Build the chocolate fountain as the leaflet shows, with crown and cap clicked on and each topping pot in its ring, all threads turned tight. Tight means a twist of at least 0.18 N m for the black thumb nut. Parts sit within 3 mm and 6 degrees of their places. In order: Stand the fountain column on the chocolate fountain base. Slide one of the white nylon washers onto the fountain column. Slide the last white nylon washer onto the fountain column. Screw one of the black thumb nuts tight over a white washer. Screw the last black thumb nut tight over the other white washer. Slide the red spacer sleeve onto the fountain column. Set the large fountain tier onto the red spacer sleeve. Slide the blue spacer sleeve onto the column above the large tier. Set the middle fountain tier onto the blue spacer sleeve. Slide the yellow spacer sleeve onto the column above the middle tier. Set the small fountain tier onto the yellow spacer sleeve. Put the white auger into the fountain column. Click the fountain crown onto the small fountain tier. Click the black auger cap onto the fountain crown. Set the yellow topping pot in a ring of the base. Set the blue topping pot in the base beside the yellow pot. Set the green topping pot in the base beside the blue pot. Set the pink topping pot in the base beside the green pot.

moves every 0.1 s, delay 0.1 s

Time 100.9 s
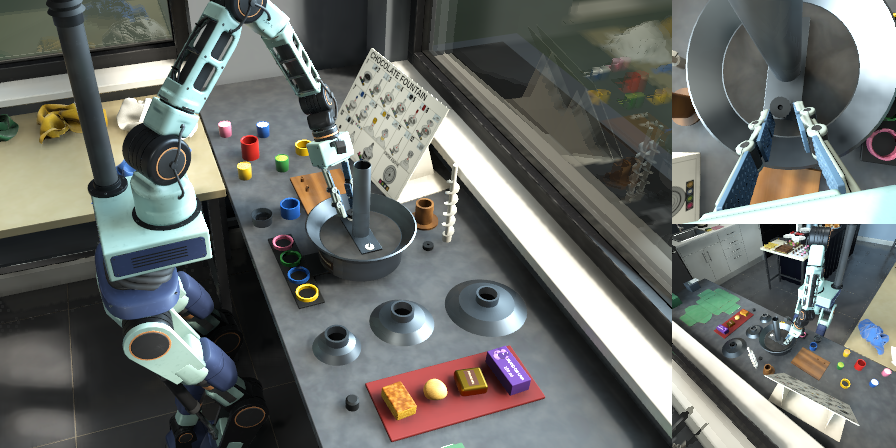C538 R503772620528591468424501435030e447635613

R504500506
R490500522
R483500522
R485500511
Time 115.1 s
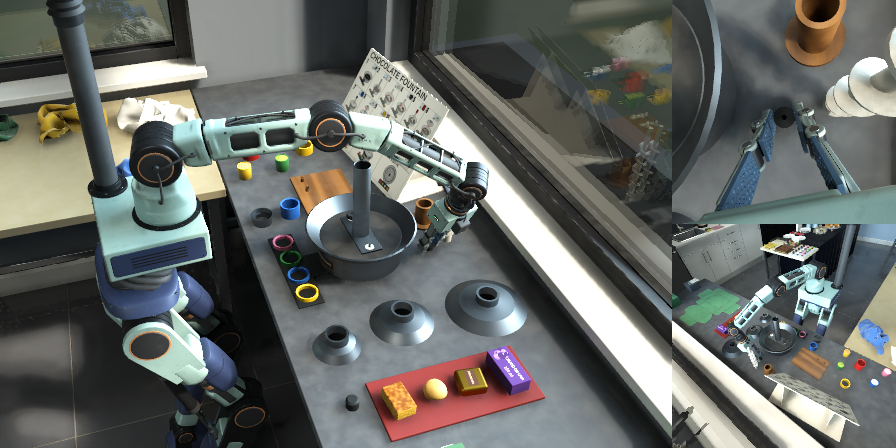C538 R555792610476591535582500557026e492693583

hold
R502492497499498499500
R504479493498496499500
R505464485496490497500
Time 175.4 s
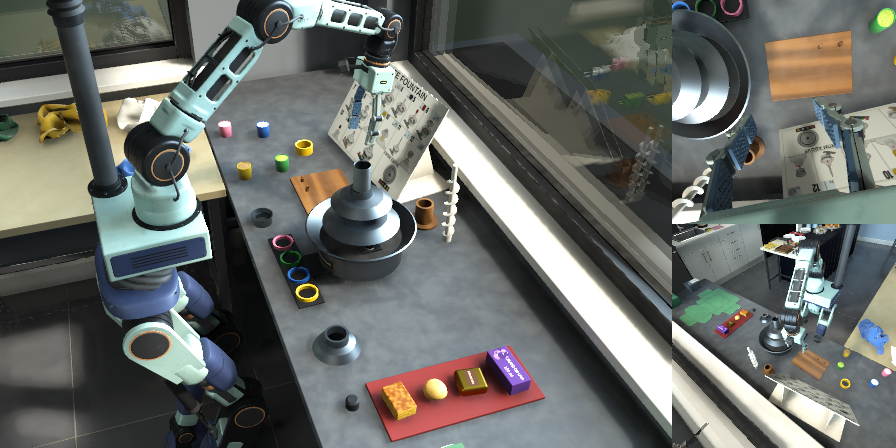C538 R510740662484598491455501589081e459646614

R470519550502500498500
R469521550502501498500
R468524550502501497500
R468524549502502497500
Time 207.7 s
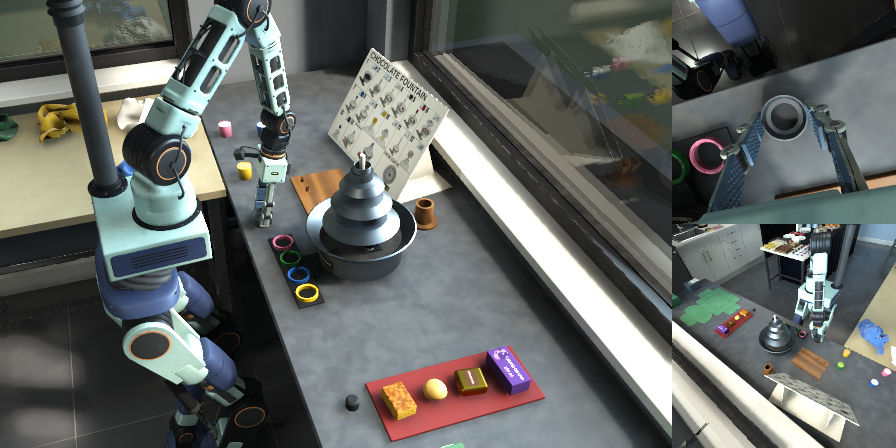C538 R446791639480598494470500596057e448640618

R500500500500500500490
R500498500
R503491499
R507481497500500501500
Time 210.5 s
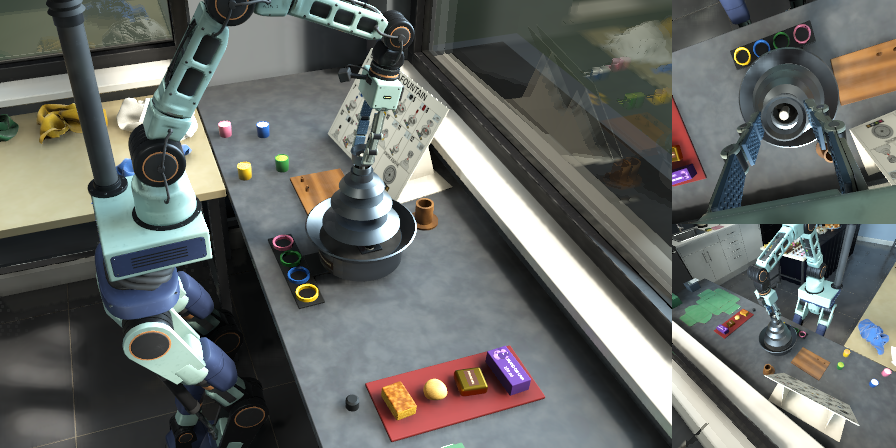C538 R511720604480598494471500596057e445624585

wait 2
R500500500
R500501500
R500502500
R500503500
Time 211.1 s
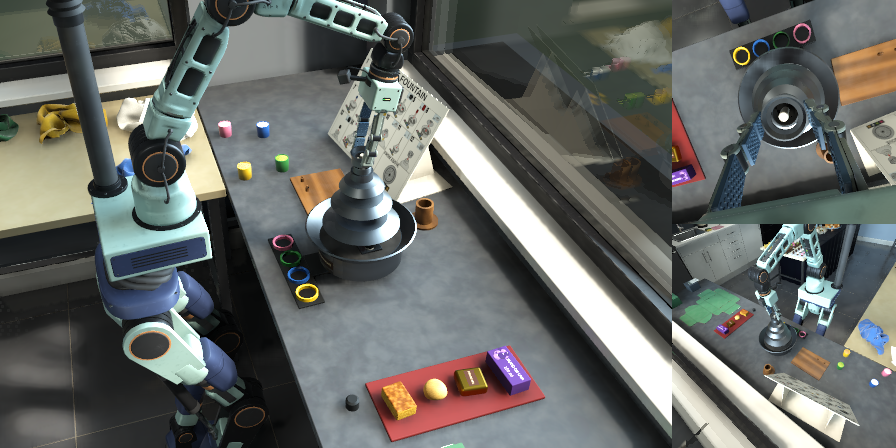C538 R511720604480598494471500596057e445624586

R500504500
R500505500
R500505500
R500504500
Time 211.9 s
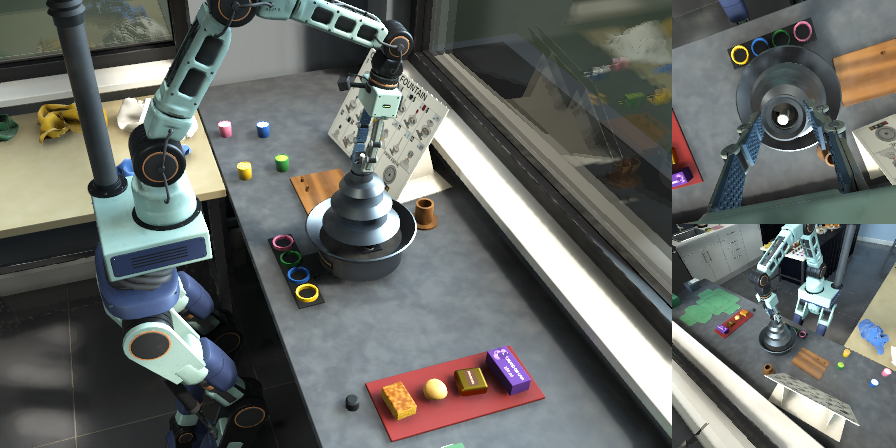C538 R511724604480598494471500596057e447625586

R500505500
R501506500
R501509500
R501511500
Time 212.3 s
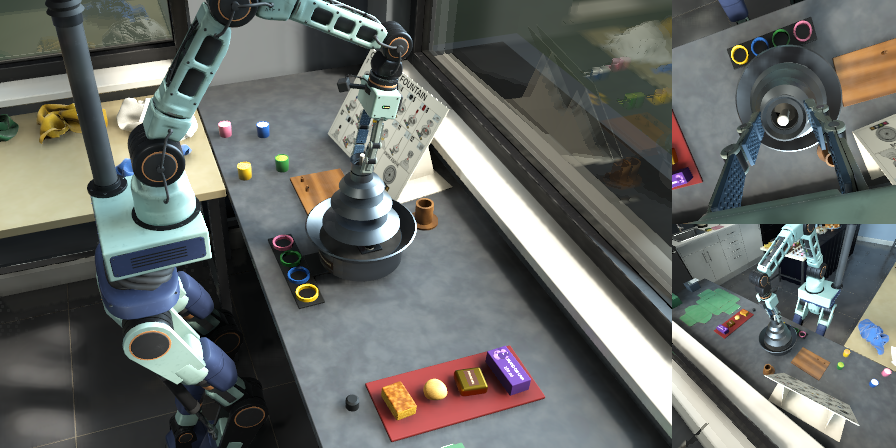C538 R511725604480598494471500596057e447625586

R501500500
hold
hold
hold
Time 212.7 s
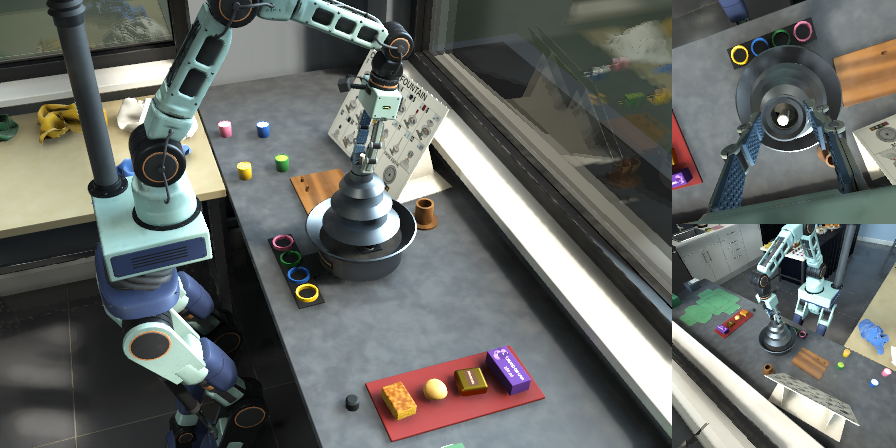C538 R511725604480598494471500596057e447625586

hold
hold
R500500500500500500512
hold
hold
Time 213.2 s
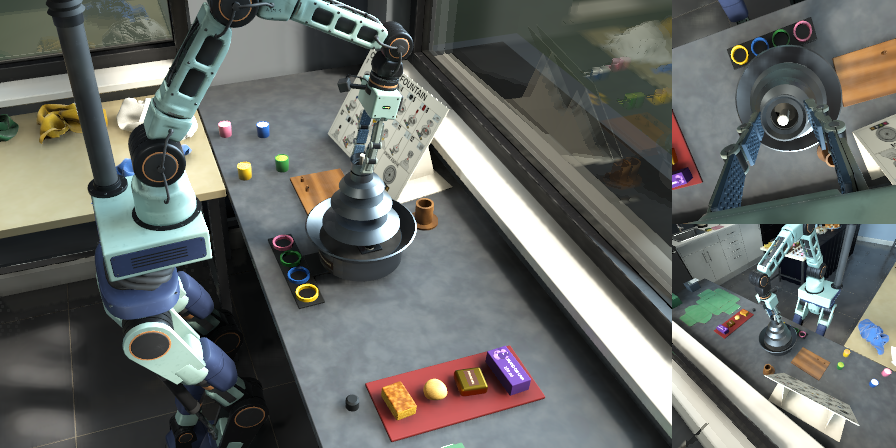C538 R511725604480598494471500596060e447625586

hold
R500498500500500499500
R501491500501500496500
R501486500502500494500
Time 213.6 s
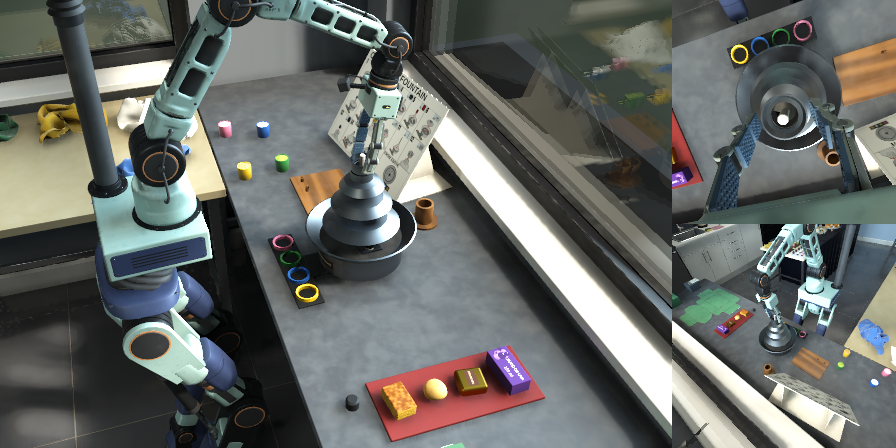C538 R511724604481598494471500596069e446625586

R500488500503500491500
R499494500503500490500
R498497500502500490500
R499499500502500492500
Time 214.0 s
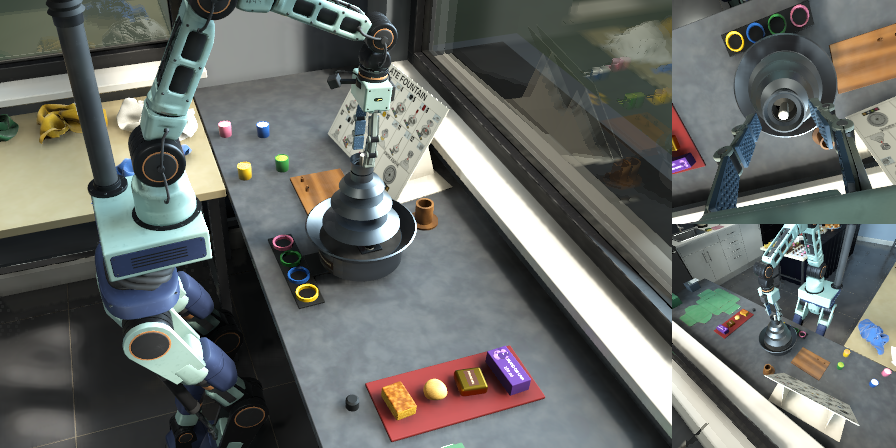C538 R511720604494600498471500596069e438620583

R499499500
R500500499501500499500
hold
R500500500
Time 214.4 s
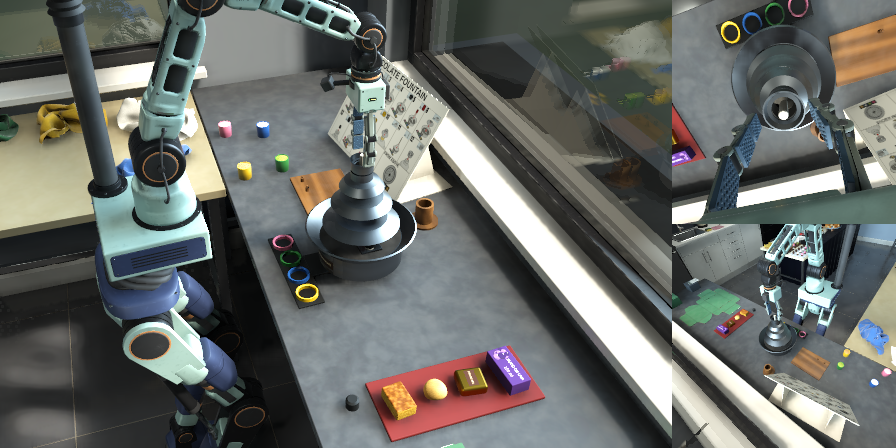C538 R511720604500600500471500596069e433618581

R500500500500500500475
R500500501
hold
hold
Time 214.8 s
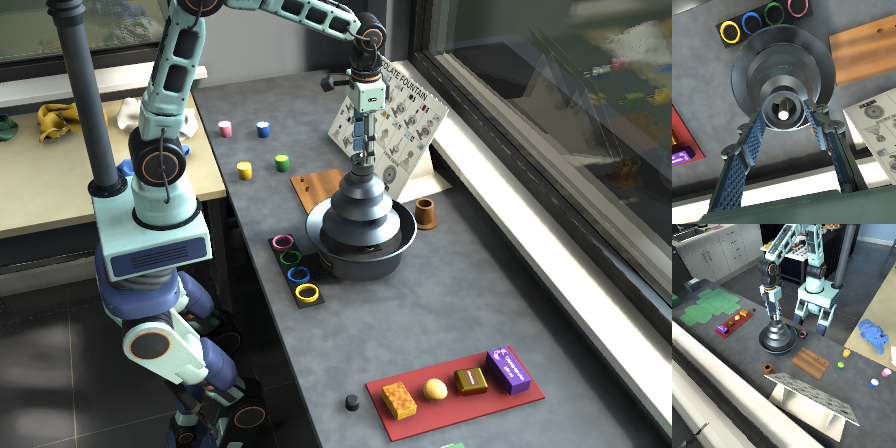C538 R511720604500600500471500596050e433618581

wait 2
R500501500
R500505500
R499508500
R499510500
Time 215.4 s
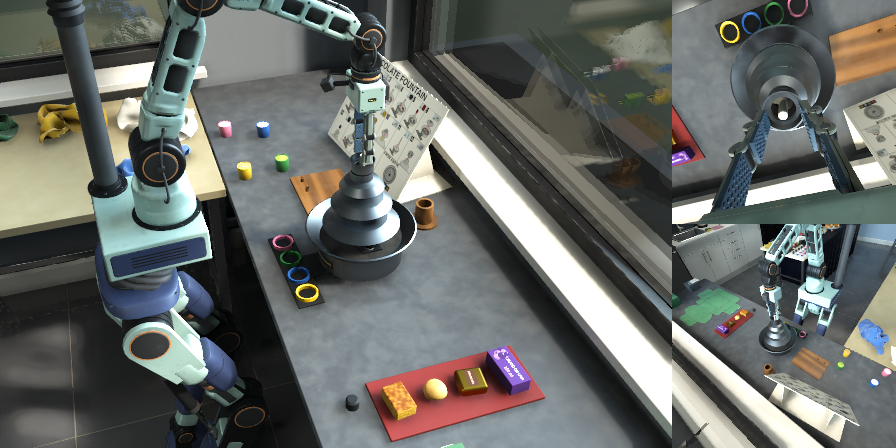C538 R511721604500600500471500596044e433618582

R499512500
R500515500
R500517499
R500517500
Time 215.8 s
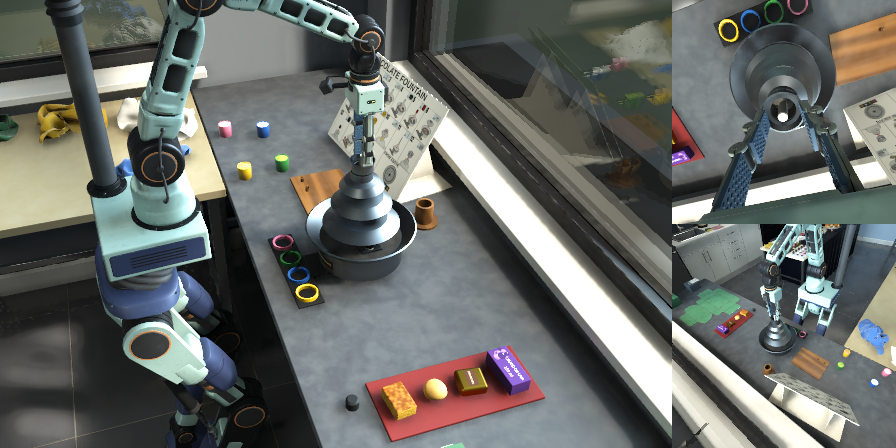C538 R510721604501600501471500596044e433618582

R500515500
R500509500
R500502500
R500496500
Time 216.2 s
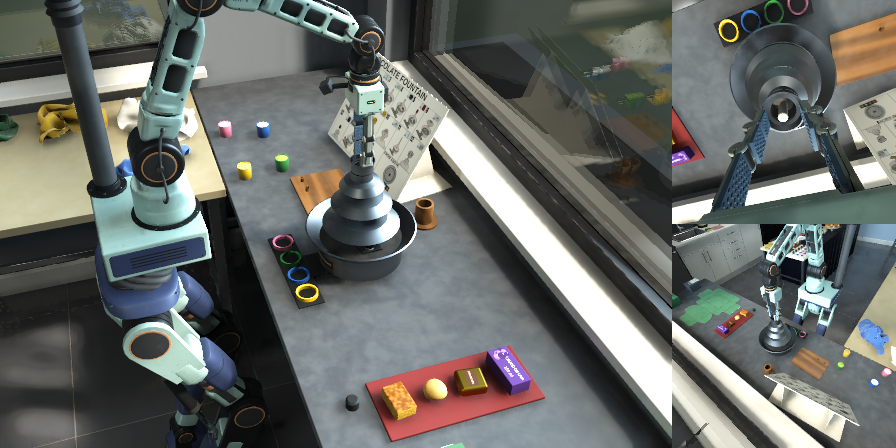C538 R511721604501600500471500596044e433618582

R500491500
R500492500
R500497500
hold
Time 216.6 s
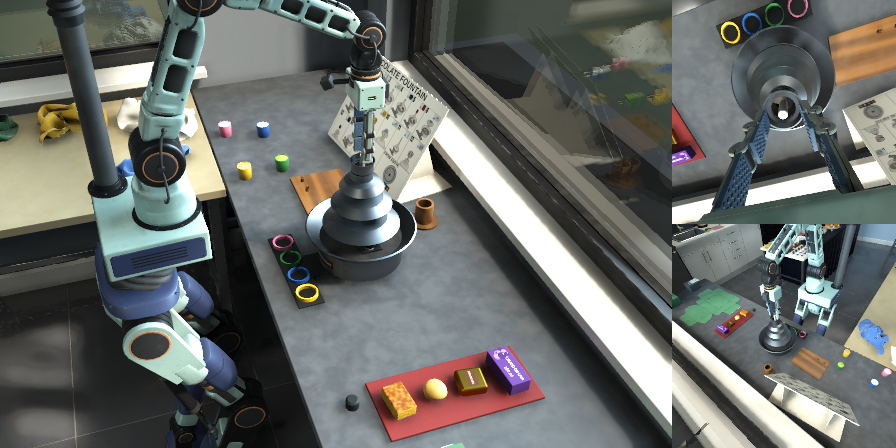C538 R510719604500600500471500596044e432618581

hold
R500491498499500500508
R500483494
R499480480500502502500
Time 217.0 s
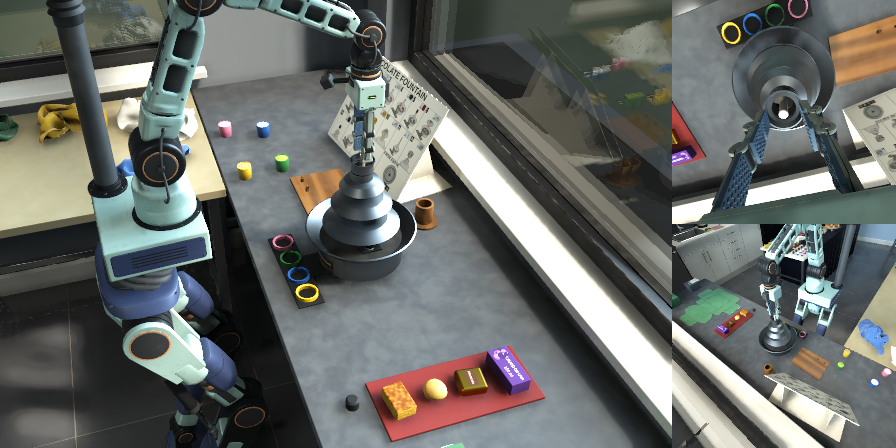C538 R511717604500600500471500596045e432618581

R498482463500503504500
R498491448499502504500
R496502440499502503500
R495511438
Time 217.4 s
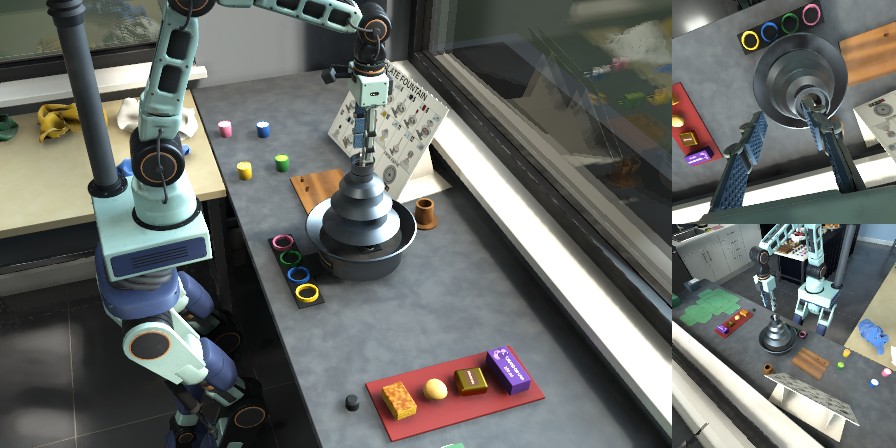C538 R510710590496600499474500597052e430617578

R495518437
R495523440499499500500
R496527441
R496530443500499499500
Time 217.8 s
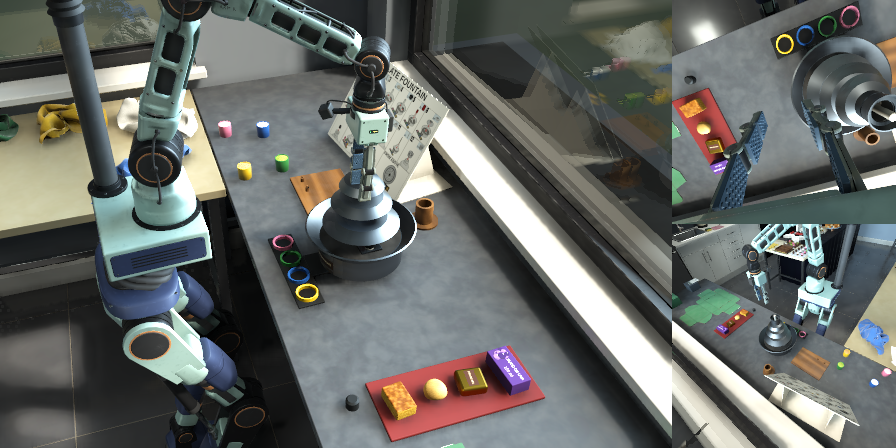C538 R508717562495600499475500597052e431617572

R495534444500498499500
R495535444500498498500
R496537446499498498500
R496539447499498498500
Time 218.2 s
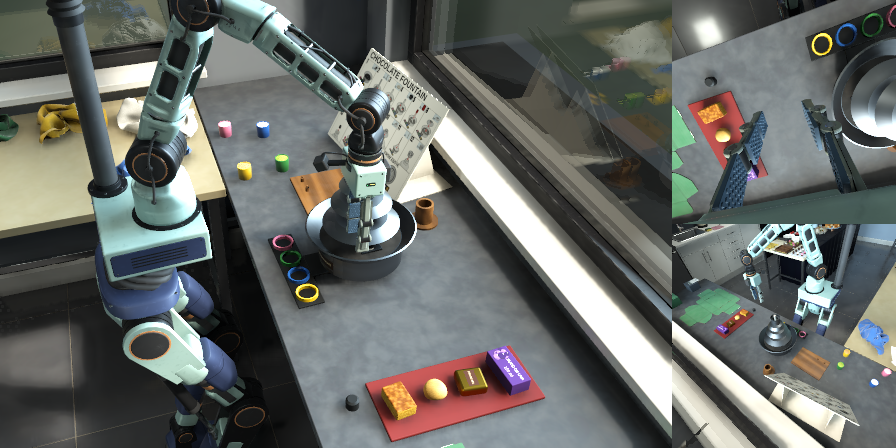C538 R507731538496600500472499596052e438620566

R496540448500498498500
R496541449500498498500
R496542451500498498500
R496545452500498498500
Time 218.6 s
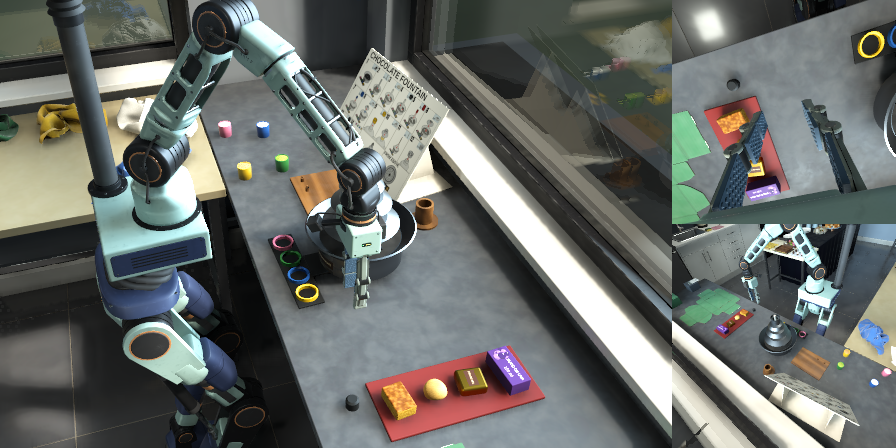C538 R505749516498600500470499595052e449627555

R497546454500498498500
R498545458499498498500
R499544462499498499500
R500536472
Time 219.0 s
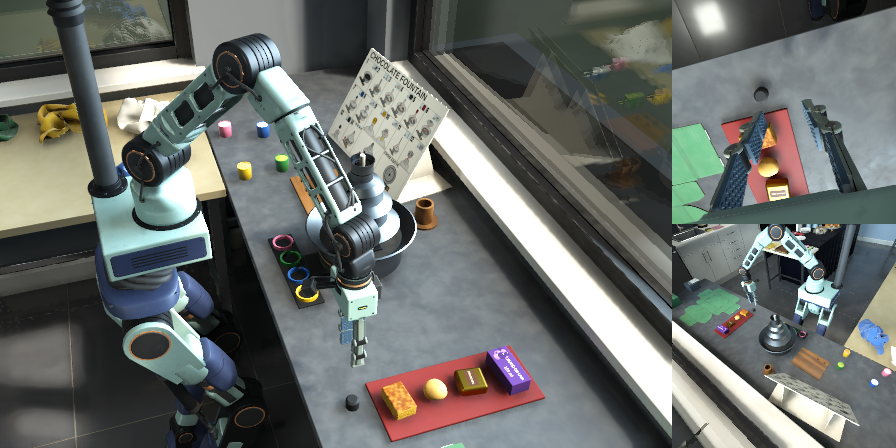C538 R504768495500600501467499594052e458639539

R501525484
R501512493
R501503498499500500500
hold
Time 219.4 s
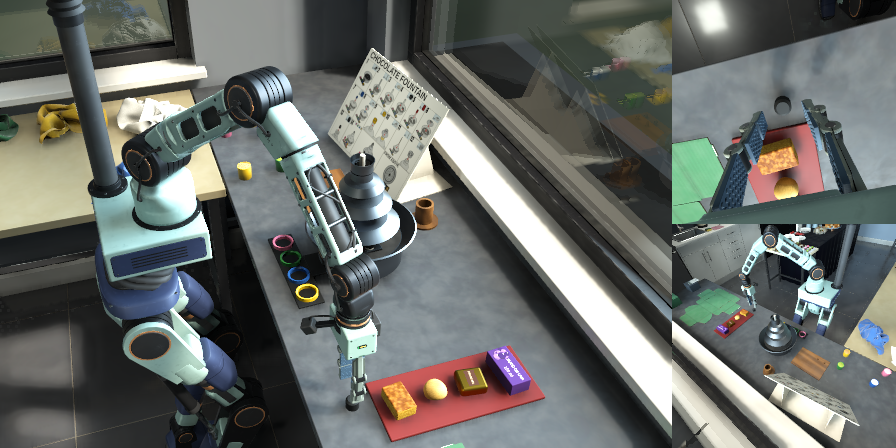C538 R504780487500600501466499594052e462648531

R500500501
R500502500
R501513500
R502525500
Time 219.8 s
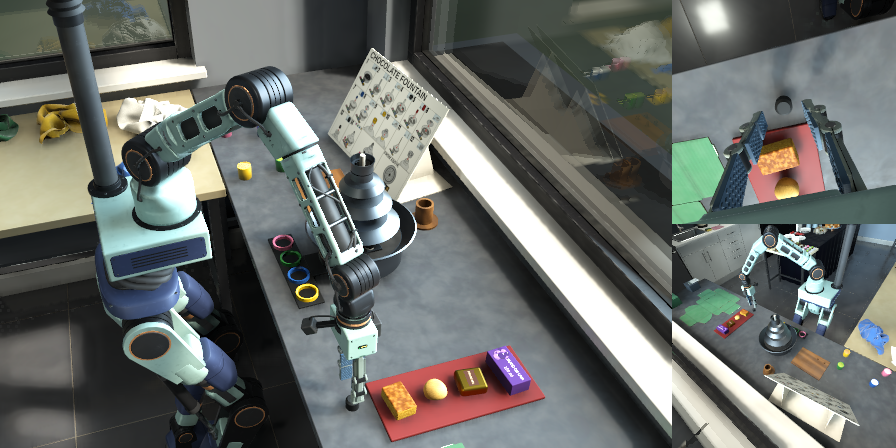C538 R504780487500600500466500594052e463648531

R502529500
R501525501
R500514500
hold
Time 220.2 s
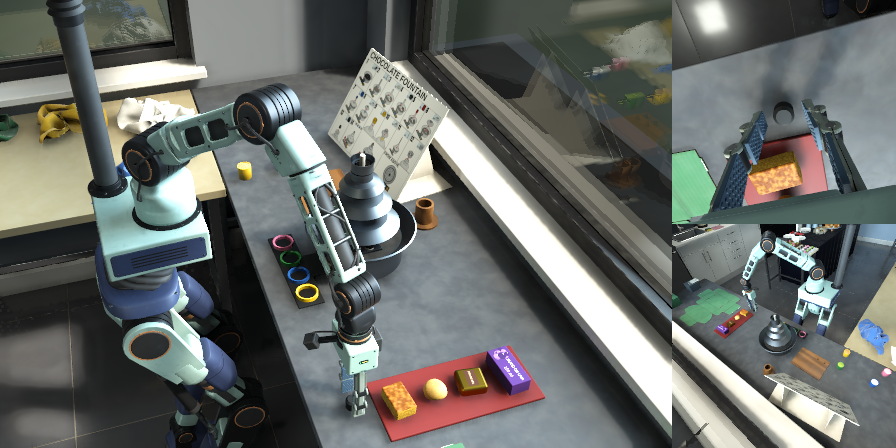C538 R505791487500600501466499594052e466655528

R500499500
hold
hold
hold
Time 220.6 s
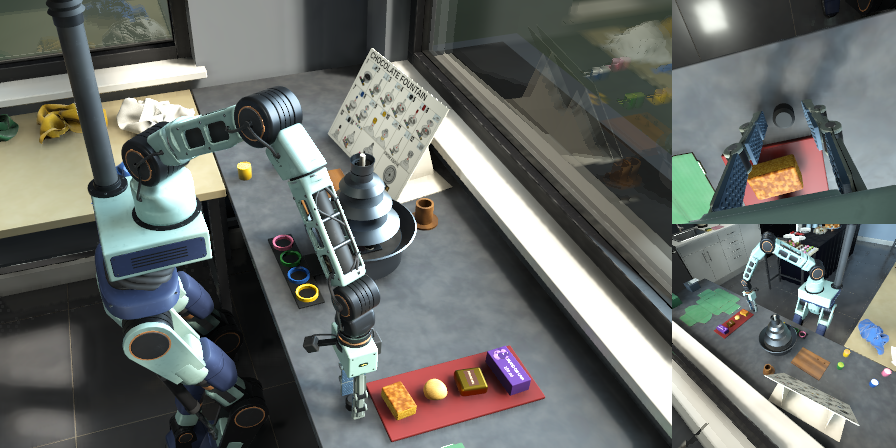C538 R505792487500600500466500594052e467656528

R500500500500500500460
R500500500500500500460
R500500500500500500460
R500500500500500500460
R500500500500500500468
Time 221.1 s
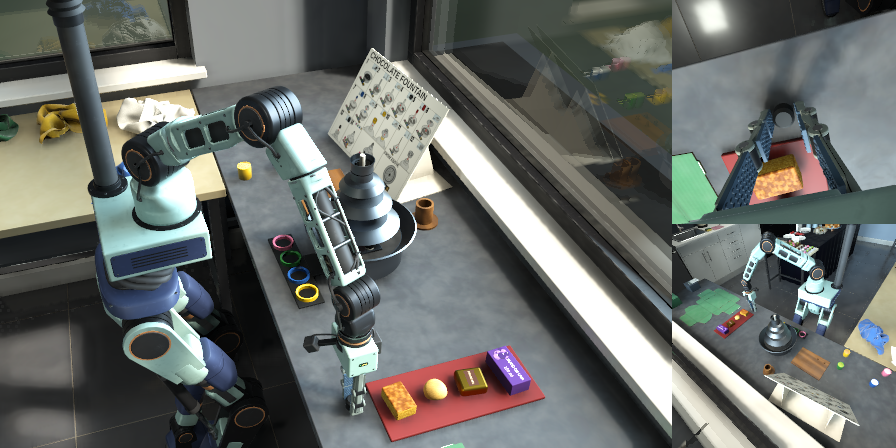C538 R505792487500600500466500594028e467656528

hold
hold
hold
R500491502
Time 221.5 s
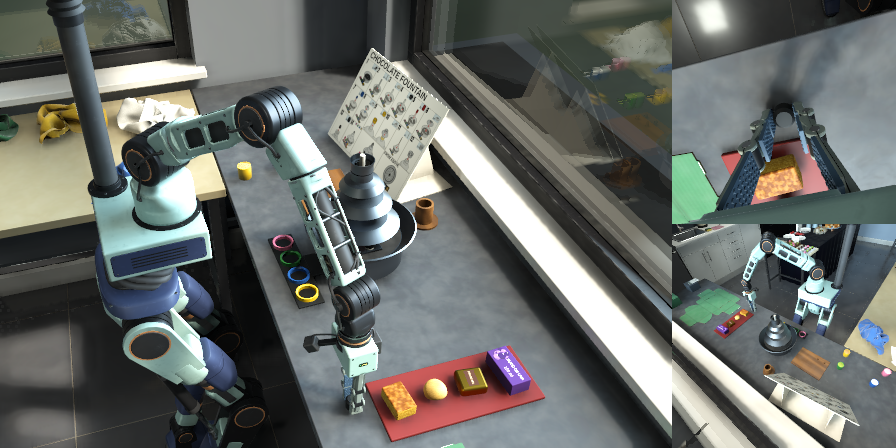C538 R505792487500600500466500594027e467656528

R500476506
R500461516500501499500
R500453529
R500452539501501499500
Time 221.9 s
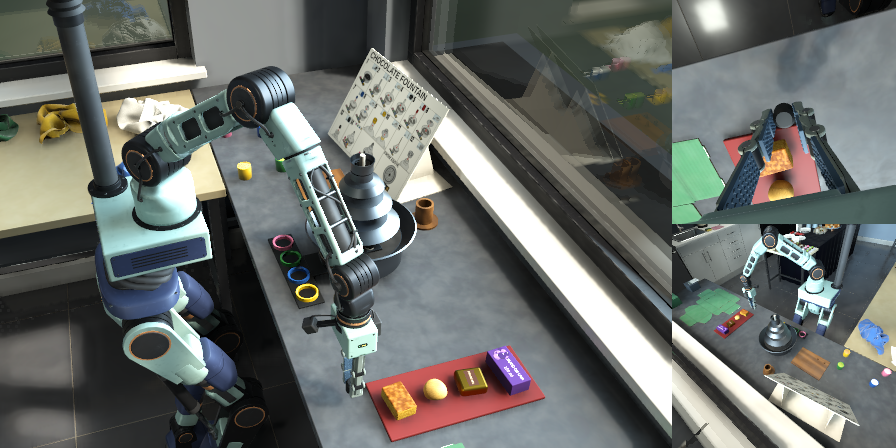C538 R505780492501600500467500594027e463649532

R500456544501501499500
R500458546
R501460548501501500500
R501462549
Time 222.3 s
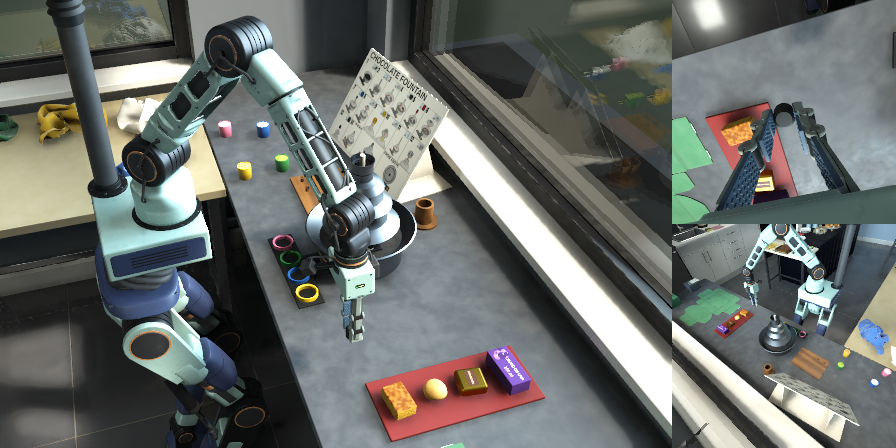C538 R504761511503600500467501595027e454632547

R501463551501501500500
R502464551501501500500
R503464551
R503465551501501501500
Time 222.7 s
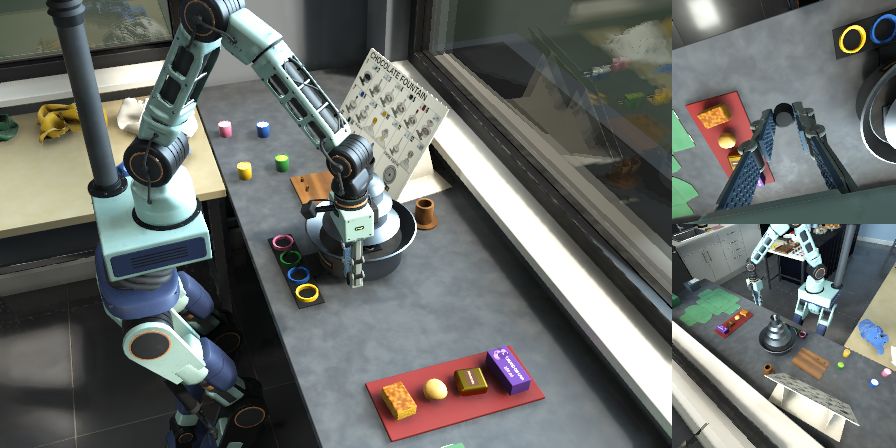C538 R505745533504600501469501595027e442622561

R504465552
R504467552500501501500
R505467553500501502500
R505468553
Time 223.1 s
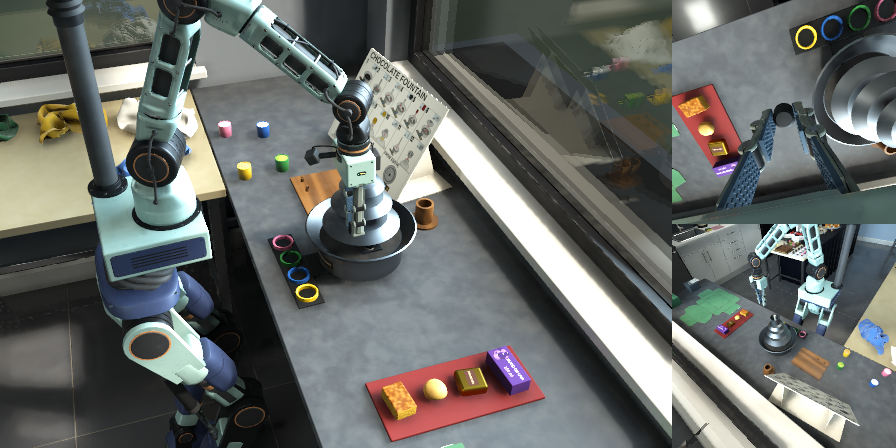C538 R506730556503600500471501596027e430617569

R505470553500500502500
R506471555
R507474556500501502500
R508480556
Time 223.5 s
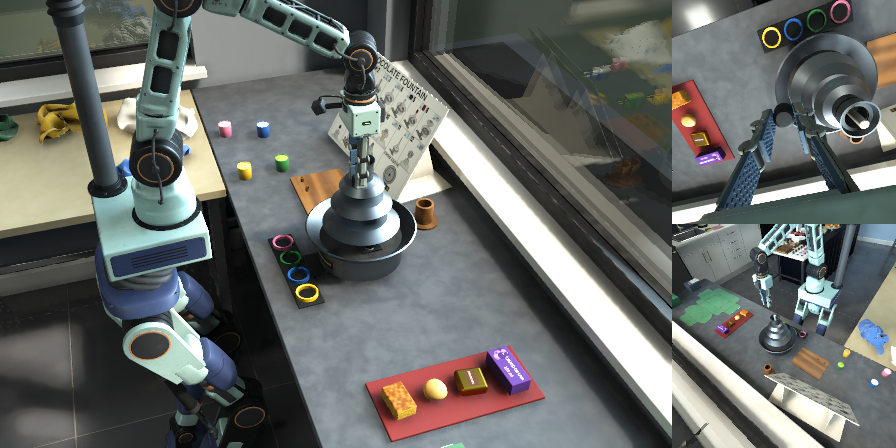C538 R508716579501600499471501596027e426615574

R508489556501500501500
R506498547
R504505533
R502507518501500499500
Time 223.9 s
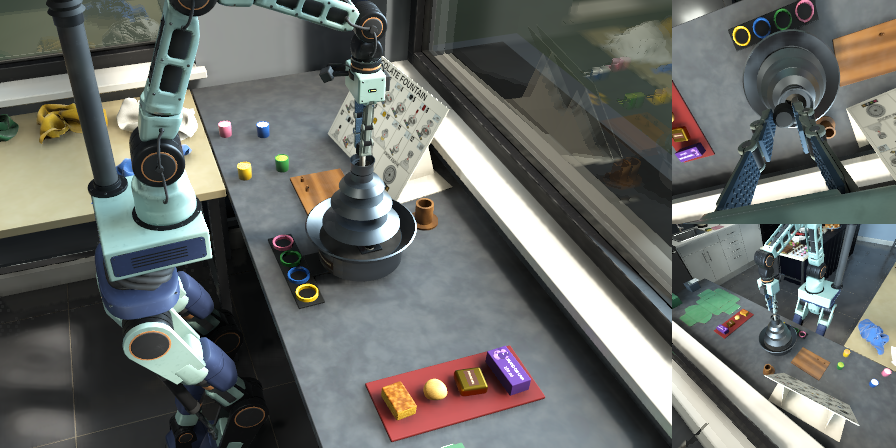C538 R510713601499600499471500596027e430617579

R501505507
hold
hold
hold
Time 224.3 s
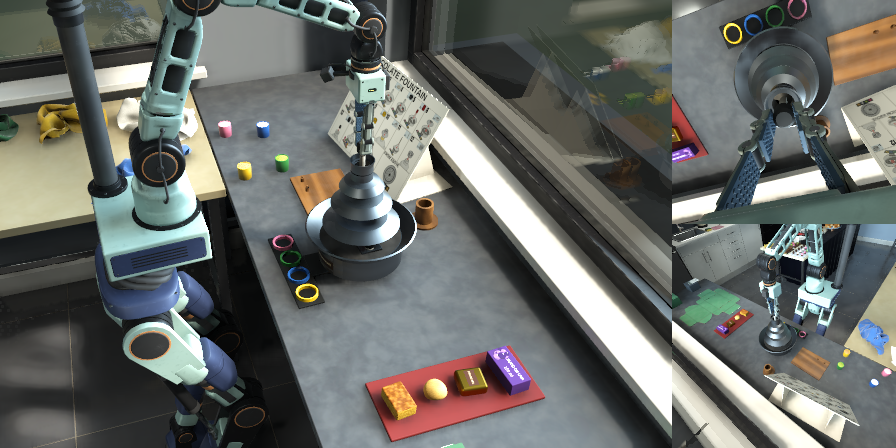C538 R511714604500600500471500596027e431617580

hold
R500501499
R499502499
R499504499
R500505500
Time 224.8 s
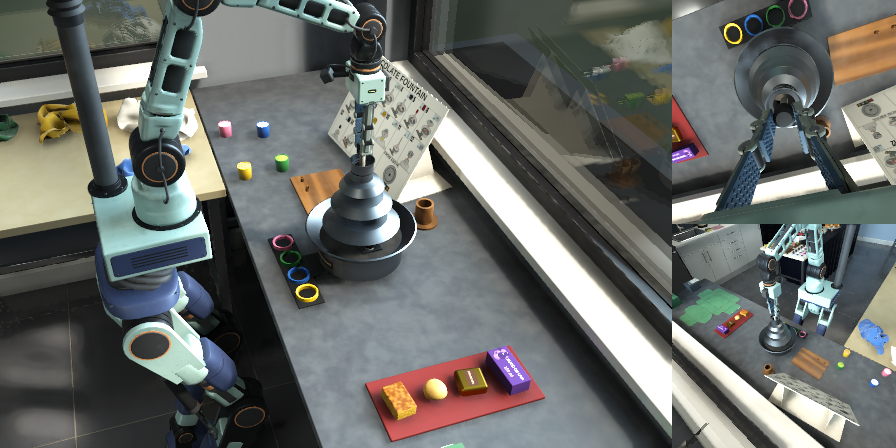C538 R510715604500600500471500596027e431617580

R500505500
R500505500
R500505500
R500505500
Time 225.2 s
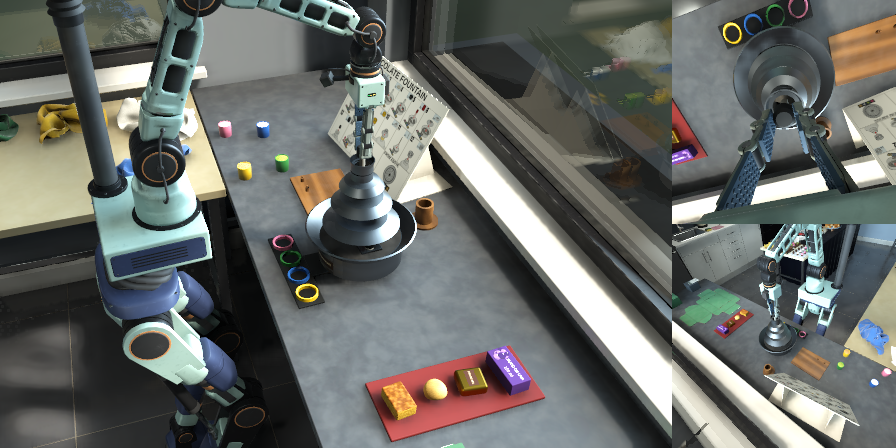C538 R510717604500600500471500596027e432618581

R500505500
R500505500
R500505500
R500506500
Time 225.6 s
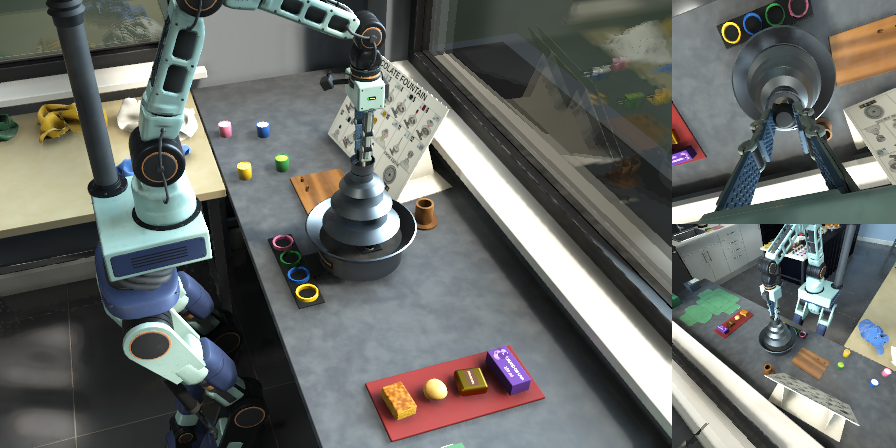C538 R510719604500600500471500596027e432618581

R500508500
R500511500
R500513500
R500515500
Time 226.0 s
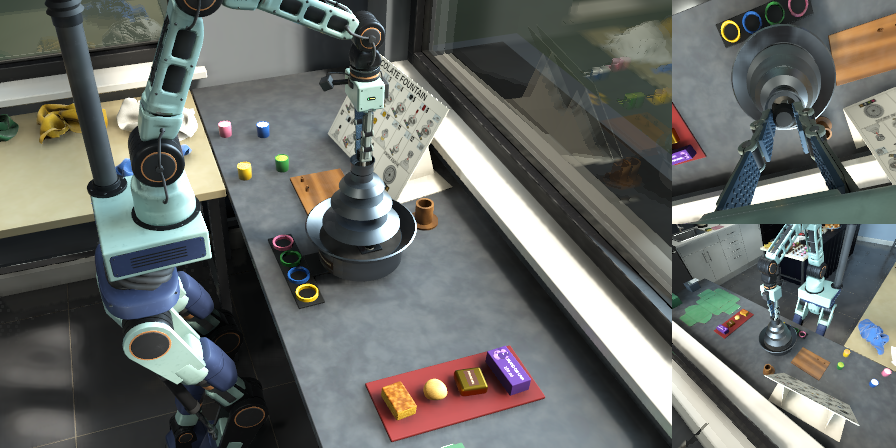C538 R510719604501600500471500596027e433618581

R501500500
R500500500
hold
hold
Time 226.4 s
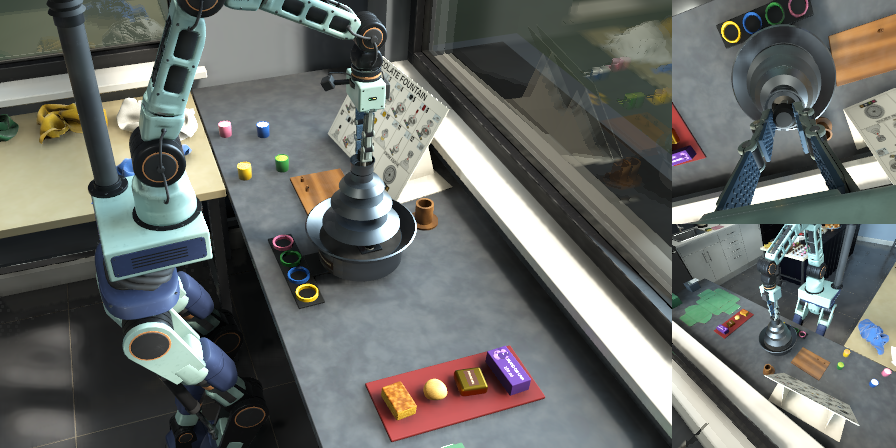C538 R511719604500600500471500596027e433618581

hold
hold
R499500500500500500535
hold
hold
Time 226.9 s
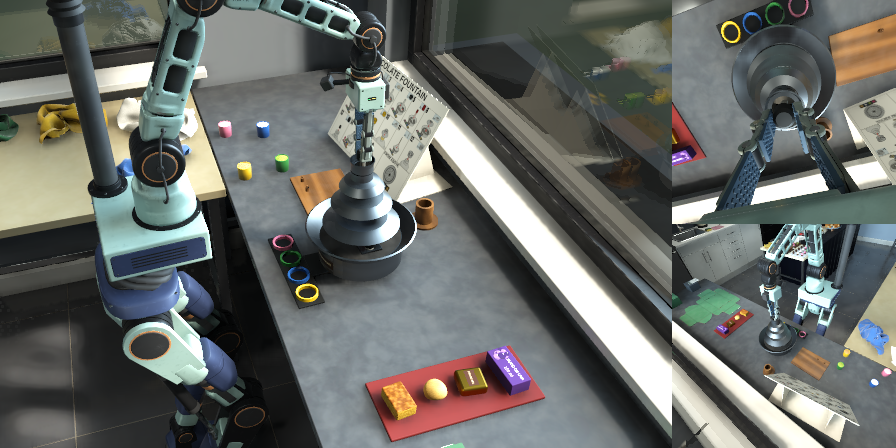C538 R510719604500600500471500596027e432618581

hold
hold
hold
R500495500
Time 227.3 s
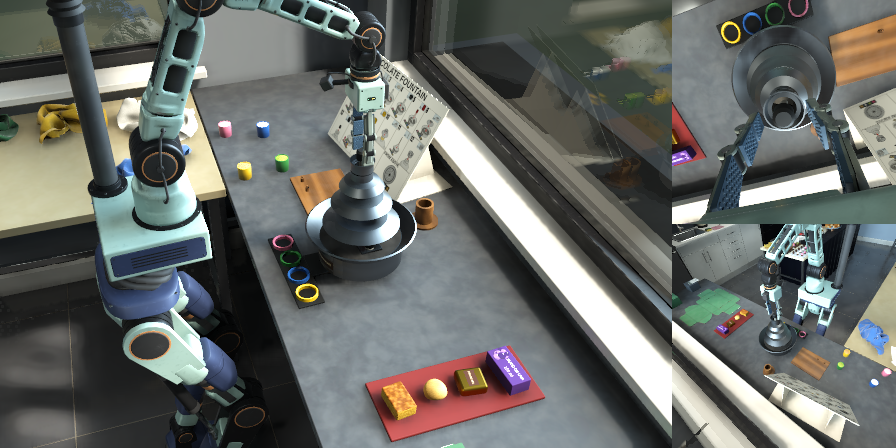C538 R510719604500600500471500596062e432618581

R500485500
R498477503
R493474508500499499500
R484478518500498499500
